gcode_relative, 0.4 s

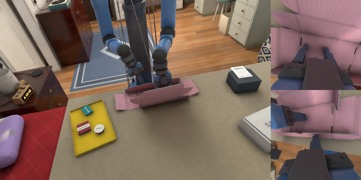R 445 -53 63, 40 34 -85, 22 -94 -27, 0. L 532 55 33, 29 1 -96, 4 -100 0, 60. Base. Camera 1227 -103 716, -75 0 -66, 12 98 -14

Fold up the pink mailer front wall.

T1 G91 G1 X24.5 Y2.3 Z-12.5 A0.0 B0.0 C0.0 S0.4
T2 G91 G1 X0.0 Y0.0 Z0.0 A0.0 B0.0 C0.0 S60.4
